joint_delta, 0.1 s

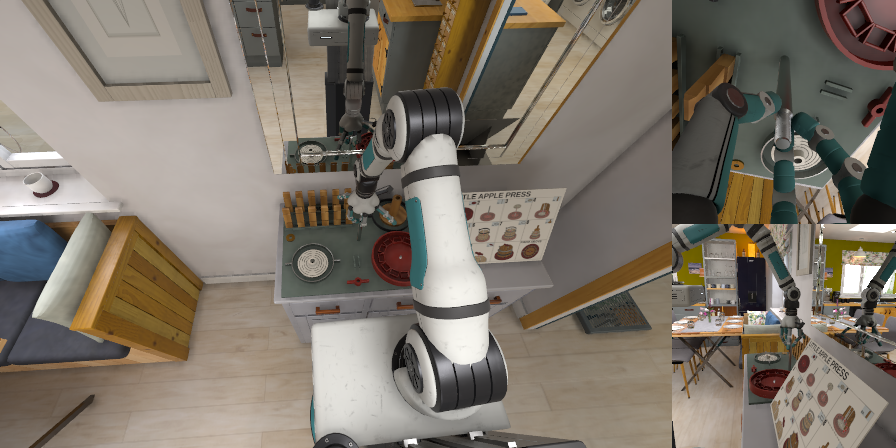R joints -3 51 99 1 30 -141, 596 34 160, -1 0 -100, -81 59 1, 15, tips 0 -17 147, 113 -37 129, 9 12 147, -9 12 147, -113 -37 129. Torso joints 929. Base. Camera 14 181 1017, 55 -5 -83, -9 -100 0

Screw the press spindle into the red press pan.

R500512498500489500485t500504500i499500500m500499500r502497499l500500500 B500500500
